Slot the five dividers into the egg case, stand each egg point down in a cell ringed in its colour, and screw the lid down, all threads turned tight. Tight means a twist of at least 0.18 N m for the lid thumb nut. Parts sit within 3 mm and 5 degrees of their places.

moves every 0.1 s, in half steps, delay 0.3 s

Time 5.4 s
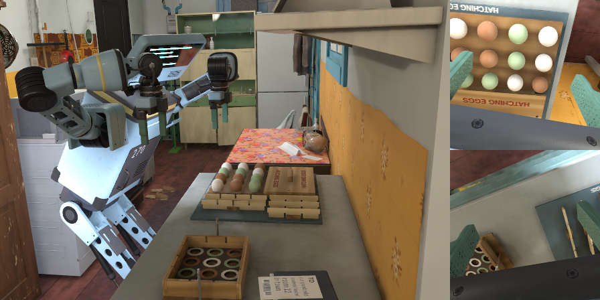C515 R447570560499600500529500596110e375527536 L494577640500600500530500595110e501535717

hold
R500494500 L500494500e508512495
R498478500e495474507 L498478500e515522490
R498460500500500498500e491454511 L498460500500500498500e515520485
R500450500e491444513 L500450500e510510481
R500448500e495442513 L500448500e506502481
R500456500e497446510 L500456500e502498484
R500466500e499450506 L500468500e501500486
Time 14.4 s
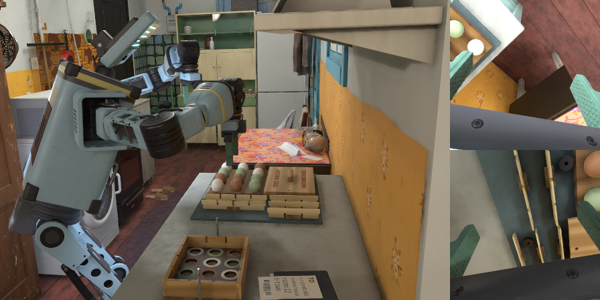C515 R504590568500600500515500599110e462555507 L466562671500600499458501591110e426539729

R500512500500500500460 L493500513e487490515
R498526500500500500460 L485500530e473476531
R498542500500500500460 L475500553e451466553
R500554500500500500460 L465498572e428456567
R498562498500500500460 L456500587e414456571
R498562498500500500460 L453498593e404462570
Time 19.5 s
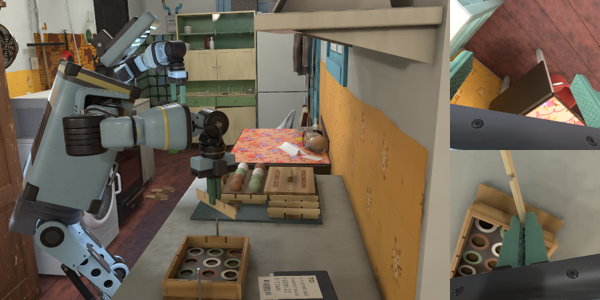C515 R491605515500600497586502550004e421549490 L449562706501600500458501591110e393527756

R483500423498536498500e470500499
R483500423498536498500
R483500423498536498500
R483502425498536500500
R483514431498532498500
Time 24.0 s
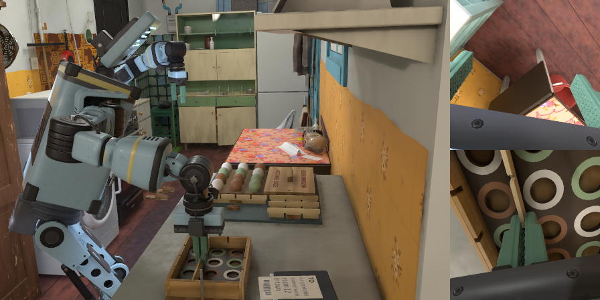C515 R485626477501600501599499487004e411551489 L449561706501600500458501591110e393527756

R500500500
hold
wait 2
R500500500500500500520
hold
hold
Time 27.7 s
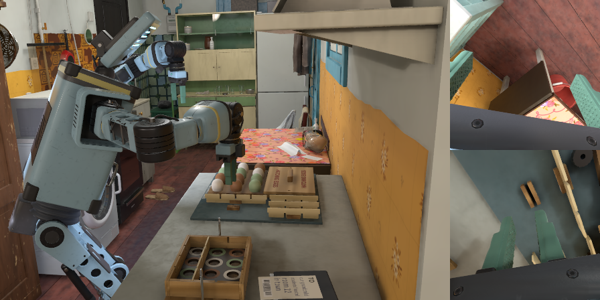C515 R503608568500600500535500594024e458557504 L449562706500600500458500591110e393527755

R504562522502490500500
R503544506
R500522500
R498508500500500500500
R500500500
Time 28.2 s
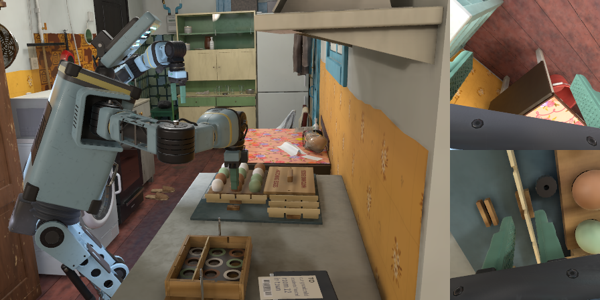C515 R506618581500600500516500599024e469561514 L449562706500600500458500591110e393527756

hold
hold
R500506500
R500514500
R500522498
R500528498
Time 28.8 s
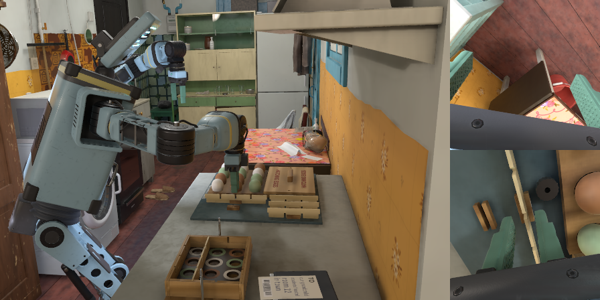C515 R506620581500600500516500599024e469562514 L449562706501600500458500591110e393527756

R500528500
R500522500
R500512500
hold
hold
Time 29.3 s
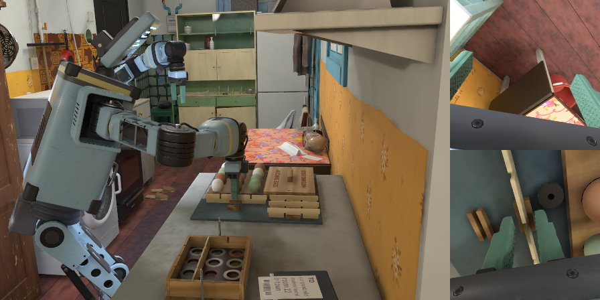C515 R506626581500600500516500599024e469564514 L449562706500600500458500591110e393527756

R500500500500500500477
hold
hold
hold
R500494500
R500482500
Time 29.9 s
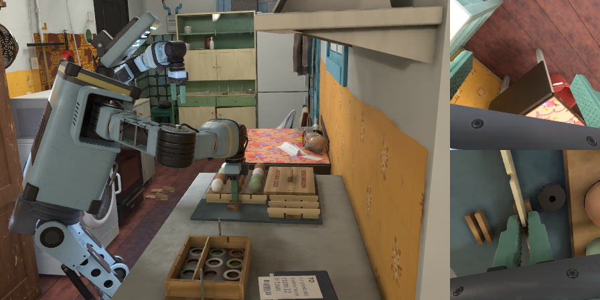C515 R506627581500600500516500599004e469564514 L449562706500600500458500591110e393527756

R500466500
R500450500
R500436496500502500500
R499420486500506500500
R497422466500514500500
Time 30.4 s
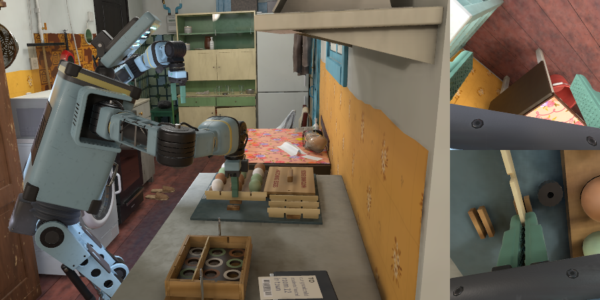C515 R506623581500600500516500599004e469563514 L449562706500600500458500591110e393527756

R496450438500526500500
R496478418498534502500
R493494410498536502500
R493500410498536500500
R493500410498536498500
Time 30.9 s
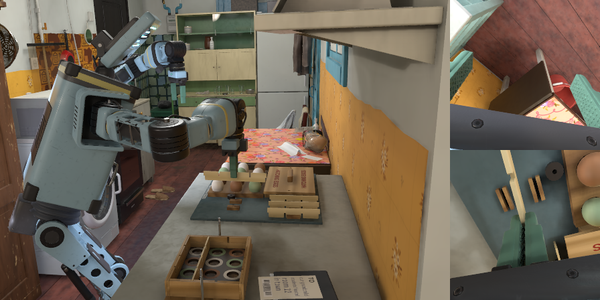C515 R505606573501600500527500596004e464558509 L449562706500600500458501591110e393527756

R495500410498538498500
R493500410498538500500
R493500410498536500500e447492475
R493500410498536500500
R494500412498536498500
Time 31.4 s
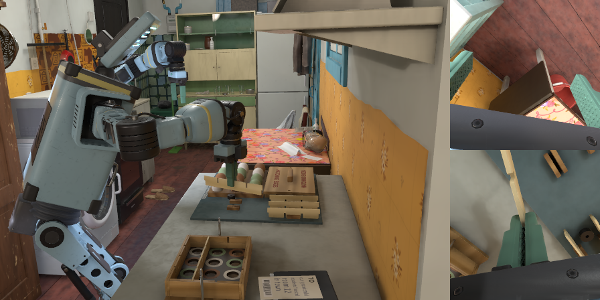C515 R503605549500600499558501581004e447554497 L449562706501600500458501591110e393527756

R494500412498536498500
R495498410498536498500
R493498410498538500500
R494500412498538500500e465500491
R494500412496536498500
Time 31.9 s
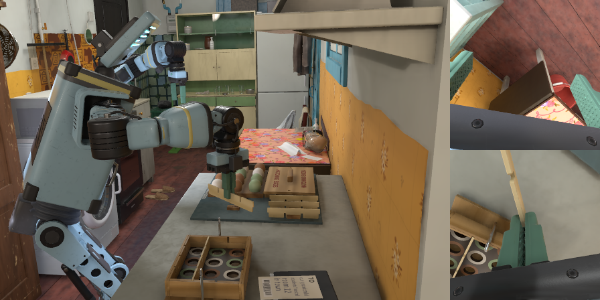C515 R501605525500600498582501557004e433551492 L449562706501600500458501591110e393527756

R494500412496536498500
R493500410498536498500
R493500410498536498500
R494500412498536498500
R494508416498536498500e494506499
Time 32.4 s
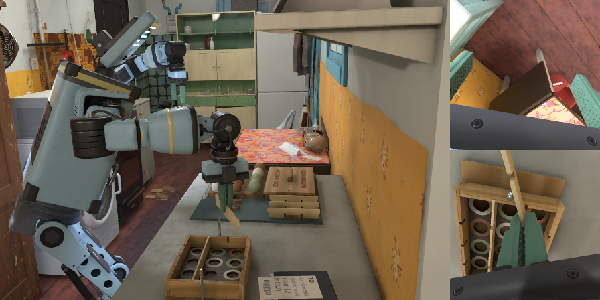C515 R499605501500600496597501525004e424550490 L449562706501600500458501591110e393527756

R495528428498530498500
R497540448498522498500
R499540474
R499528492
R500514500
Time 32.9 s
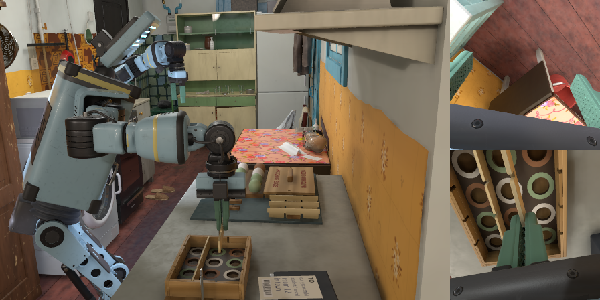C515 R498608478499600495600500492004e422550490 L449562706501600500458501591110e393527756

hold
hold
R502508498
R502516498
R502516498502502500500
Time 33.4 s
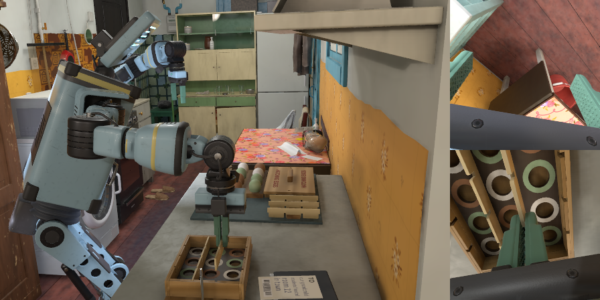C515 R497614475500600494599500487004e422551490 L449562706500600500458501591110e393527756

R502512500
R500508504500500500500
R501504506
R500508504504500500500
R500514500506500499500
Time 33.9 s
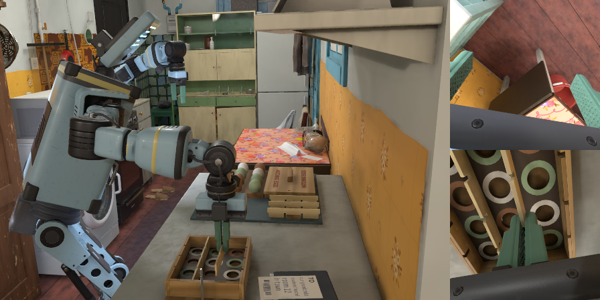C515 R498617474500600495599500487004e423551490 L449562706500600500458500591110e393527756

R500516500506500499500
R500516500506500499500
R500514500
R500510500502500498500
R498504500
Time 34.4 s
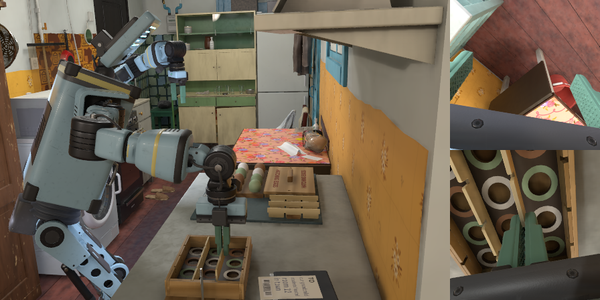C515 R498620475500600499599500487004e424551490 L449562706501600500458500591110e393527756

R496504500
R494504501
R492504501
R492504501
R494502501
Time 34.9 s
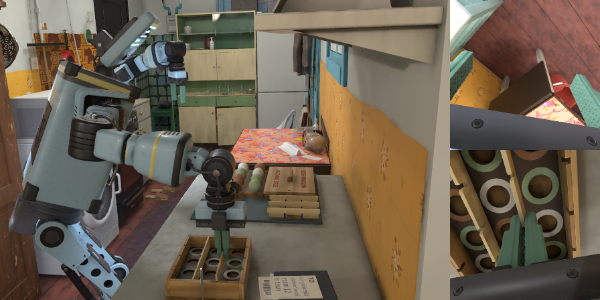C515 R498622475501600500599499487004e423552490 L449562706501600500458501591110e393527756

R494502501
R494504501
R494508499
R496514498
R500516500
